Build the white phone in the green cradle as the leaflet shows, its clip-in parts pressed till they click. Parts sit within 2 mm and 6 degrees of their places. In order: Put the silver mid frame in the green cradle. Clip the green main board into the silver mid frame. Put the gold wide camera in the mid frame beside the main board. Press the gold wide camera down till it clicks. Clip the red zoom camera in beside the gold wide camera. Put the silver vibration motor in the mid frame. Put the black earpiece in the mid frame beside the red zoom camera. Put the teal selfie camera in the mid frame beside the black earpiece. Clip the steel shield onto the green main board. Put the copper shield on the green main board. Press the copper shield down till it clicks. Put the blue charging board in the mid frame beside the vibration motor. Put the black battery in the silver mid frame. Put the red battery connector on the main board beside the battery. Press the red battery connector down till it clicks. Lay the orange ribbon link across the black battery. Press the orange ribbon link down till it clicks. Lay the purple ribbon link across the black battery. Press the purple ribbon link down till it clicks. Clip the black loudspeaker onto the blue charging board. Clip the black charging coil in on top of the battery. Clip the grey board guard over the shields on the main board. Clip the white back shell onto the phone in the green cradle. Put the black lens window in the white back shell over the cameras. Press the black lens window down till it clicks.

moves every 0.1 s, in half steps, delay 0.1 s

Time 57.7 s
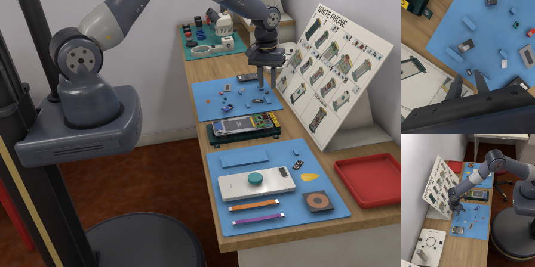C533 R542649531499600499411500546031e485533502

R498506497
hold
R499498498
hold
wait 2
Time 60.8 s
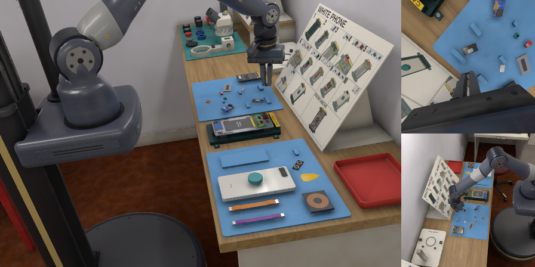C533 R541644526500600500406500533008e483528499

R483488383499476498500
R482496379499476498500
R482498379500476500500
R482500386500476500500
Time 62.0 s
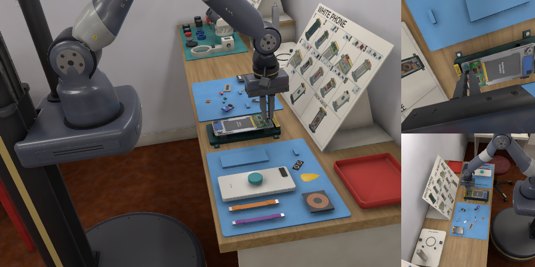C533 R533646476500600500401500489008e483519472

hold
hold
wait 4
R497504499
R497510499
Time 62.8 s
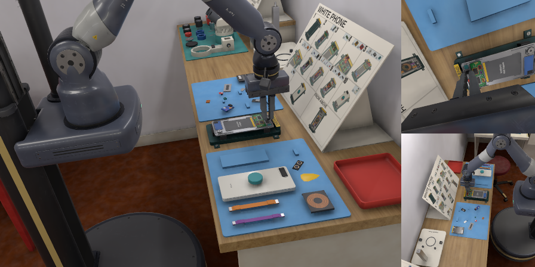C533 R533646476500600500401500489008e483519472

R497510499
R497506499
R499504498
hold
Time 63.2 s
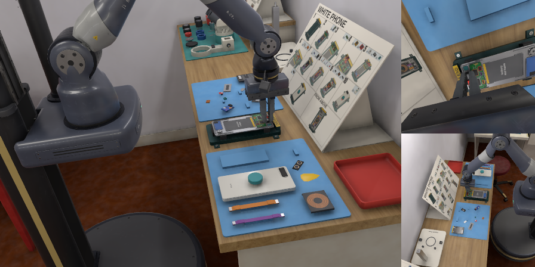C533 R533648476500600500401500489008e484520472

hold
R500502500500500500505
hold
hold
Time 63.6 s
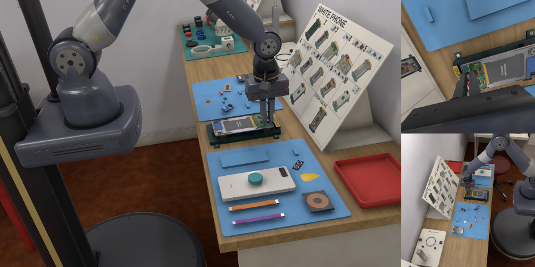C533 R534648476500600500401500489012e484520472

R494502499
R494500499
R494490499
R494480502
R490470514500498500500
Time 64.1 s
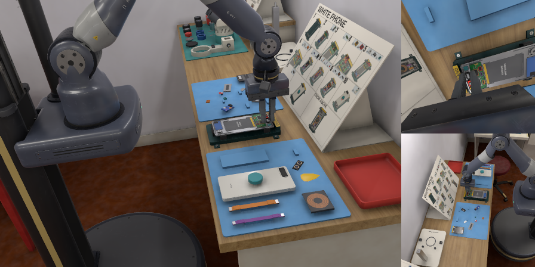C533 R533648476500600500401500489013e484520472

R480468531500498500519
R468474559500496500500
R455484582500494500500
R444492599500494500500
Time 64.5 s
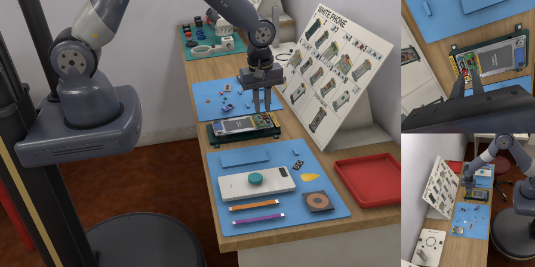C533 R529642483500600500401500488023e479515476

R440496607502494499500
R440500610502494499500
R440500607501492502500
R444506599501492502500
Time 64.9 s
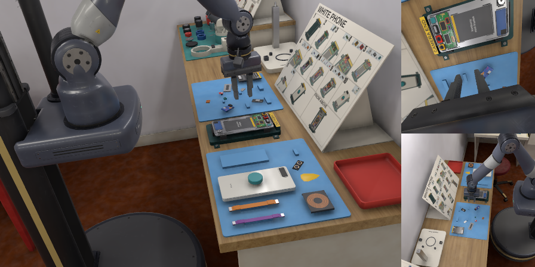C533 R517641506501600500401501483032e472512489

R449514588501494502500
R462526568503494501500
R475536544502494499500
R488534521500496500500
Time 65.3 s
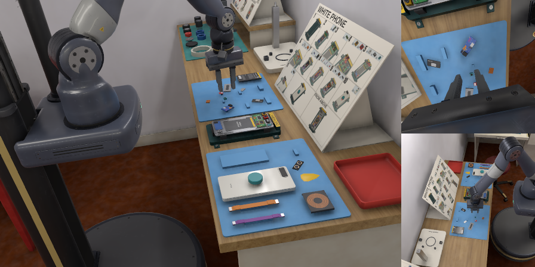C533 R507644525500600500403500477032e468514501

R496524505
R499514498
R499506498
hold
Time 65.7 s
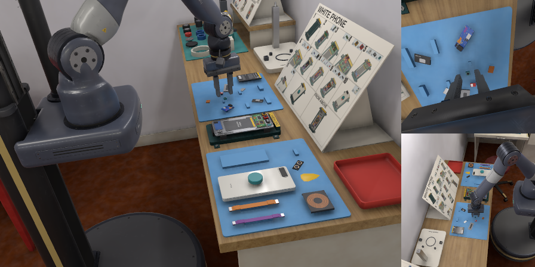C533 R505650528500600500403500476032e470517505

hold
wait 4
R501508497500500500484
R501516497
R500516500
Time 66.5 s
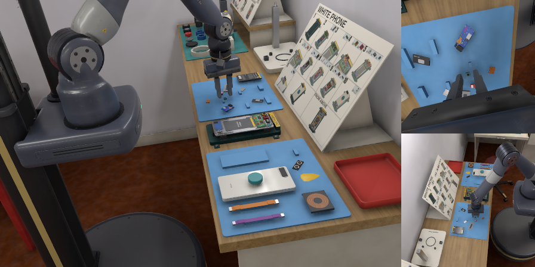C533 R505652528500600500403500476022e471518505

R500512500
hold
hold
R499496498502500499493
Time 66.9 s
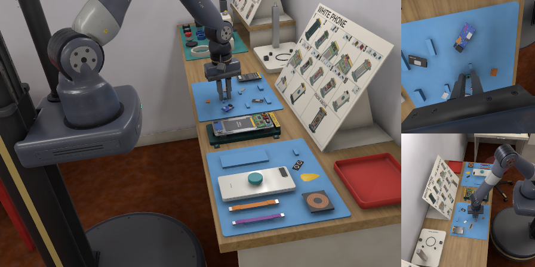C533 R505654528500600500403500476016e473520506

hold
hold
R499500498500500500497
hold
R499498498
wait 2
R499488498
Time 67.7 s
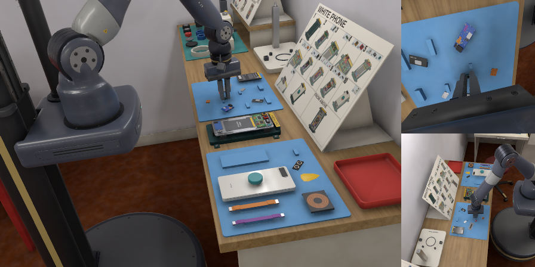C533 R505654528500600500403500476009e472520506

R499476496
R503460491500502500500
R508450480
R522452448500504500500
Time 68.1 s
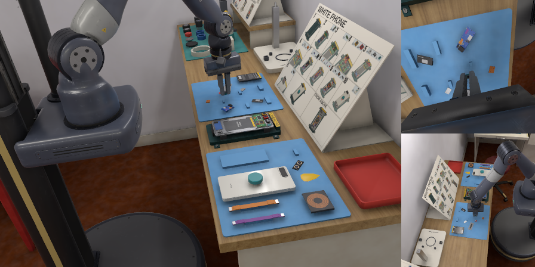C533 R506648527500600500403500477009e470517504

R540462417500506500500
R552478396500506500500
R555490387500506500500
R558498383500506500500
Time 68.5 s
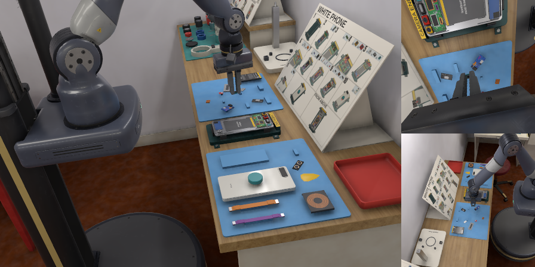C533 R515641509500600500402500480009e471512492

R558500383500506500500
R554500388497506499500
R551502394497506499500
R544508412499506498500
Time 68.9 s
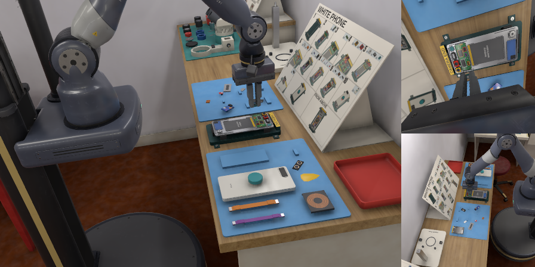C533 R527641484500600500401500485009e477513478

R534514433499506498500
R519518458
R508518480500502500500
R503514493
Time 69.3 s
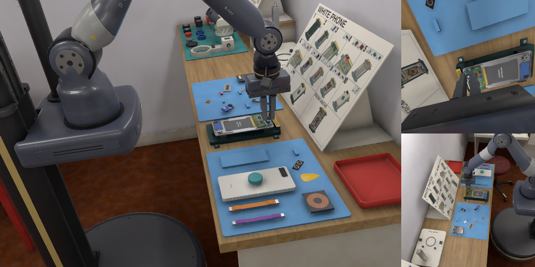C533 R533644472500600500401500488009e482517470

hold
hold
R497500499
hold
hold
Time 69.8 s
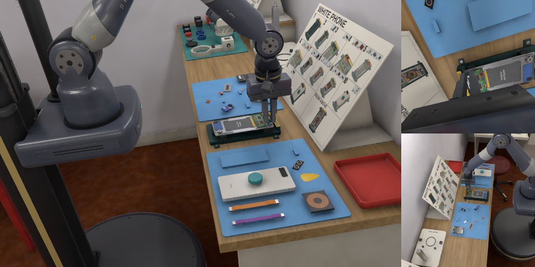C533 R534646471500600501401500489009e483519469

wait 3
R498504501
R498508501
R500508500
R499506498
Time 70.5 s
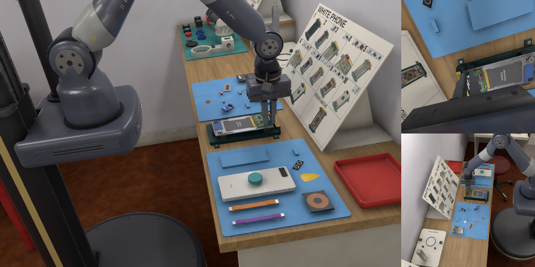C533 R534647471500600501401500489009e484519470

R497504499
R497504499
hold
hold
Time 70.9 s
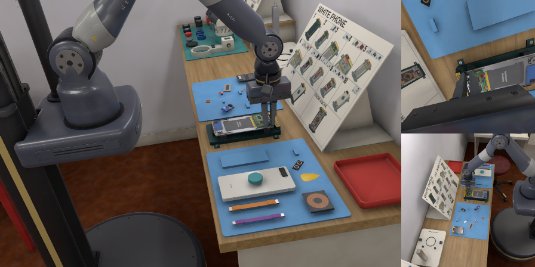C533 R534648471500600501401500489009e484520470

R499498498
hold
hold
hold
R498500501500500500505
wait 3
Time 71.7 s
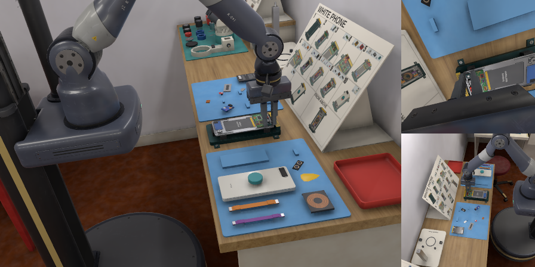C533 R534648471500600500401500489014e485520470

R497496499
R497486499
R498476504499502498500
R496470519499506498500
R492470545500512500521
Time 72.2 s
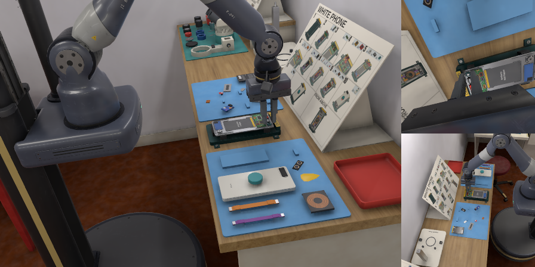C533 R534646472500600500401500489014e483518470

R485476573501520502500
R480488598500524500500
R478494612500526500500
R476498621501528502500
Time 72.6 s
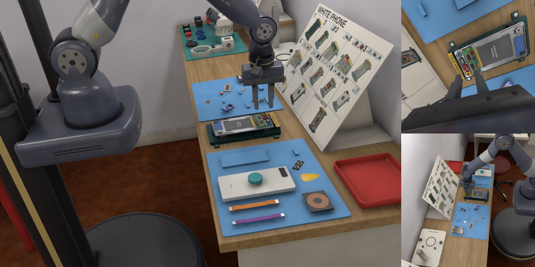C533 R531641487500600500400500502034e479515478

R478500620503528501500
R478500620502528499500
R476498624502530499500
R479500617503528501500
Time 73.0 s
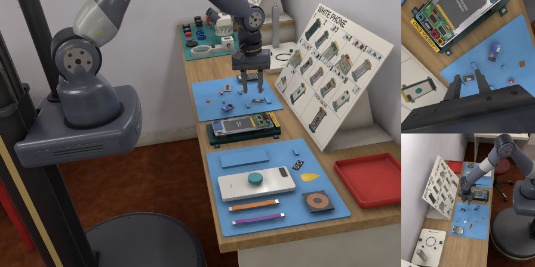C533 R527641510500600500402500521035e476517493

R480508608501528502500
R481518593500528500500
R485530566502528499500
R493536539503526501500
